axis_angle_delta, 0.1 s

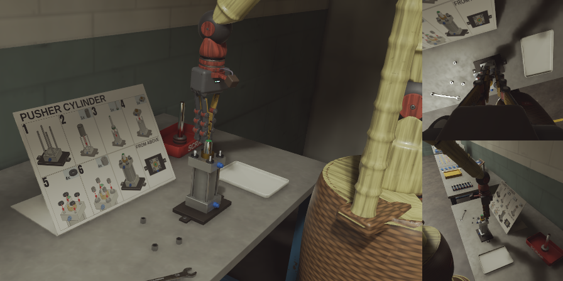R 451 228 200, 0 0 -100, 11 -99 0, 12. Base. Camera -470 909 641, 74 -56 -37, -58 -81 9

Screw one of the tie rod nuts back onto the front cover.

position: -0.1 0.0 -0.3; gripper: 0.7
base: 0.0 0.0 0.0
